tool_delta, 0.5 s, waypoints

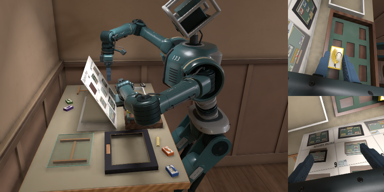R -186 455 1334, 0 100 0, 12 0 -99, 107. L -64 567 1152, 7 77 63, 99 -13 4, 29. Base. Camera 648, 1 40 92, 100 -2 0

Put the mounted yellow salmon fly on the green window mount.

R500500500 L574505581513505504471 B500500500
